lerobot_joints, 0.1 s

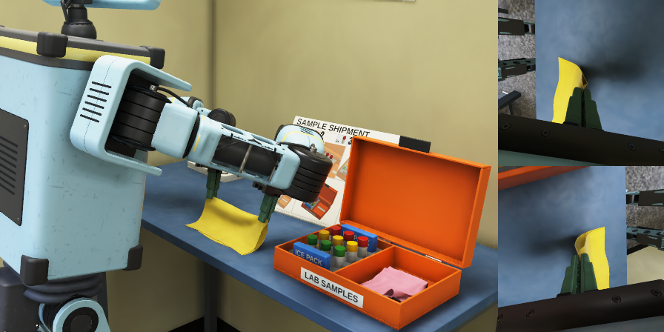R joints 74 29 -76 86 86 -92 -34, 438 -127 81, -26 14 -96, -96 1 26, 2. L joints 79 25 -83 83 90 -88 -33, 440 95 82, -27 -13 -95, 96 0 -27, 2. Torso joints 511. Base. Camera -538 -1158 636, 64 72 -28, 75 -66 2
{"right_j1.pos": 74.4, "right_j2.pos": 29.2, "right_j3.pos": -76.1, "right_j4.pos": 86.2, "right_j5.pos": 85.5, "right_j6.pos": -91.9, "right_j7.pos": -33.6, "right_grip.pos": 2, "left_j1.pos": 79.3, "left_j2.pos": 24.8, "left_j3.pos": -83.0, "left_j4.pos": 82.6, "left_j5.pos": 89.8, "left_j6.pos": -88.5, "left_j7.pos": -32.7, "left_grip.pos": 2, "t1.pos": 510.9, "forward.pos": 0.0, "left.pos": 0.0, "turn_left.pos": 0.0}

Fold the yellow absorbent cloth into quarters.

{"right_j1.pos": 74.4, "right_j2.pos": 26.4, "right_j3.pos": -76.2, "right_j4.pos": 79.1, "right_j5.pos": 87.2, "right_j6.pos": -93.2, "right_j7.pos": -37.3, "right_grip.pos": 2, "left_j1.pos": 78.7, "left_j2.pos": 22.5, "left_j3.pos": -82.8, "left_j4.pos": 76.0, "left_j5.pos": 91.6, "left_j6.pos": -89.7, "left_j7.pos": -36.8, "left_grip.pos": 2, "t1.pos": 510.9, "forward.pos": 0.0, "left.pos": -0.2, "turn_left.pos": 0.0}
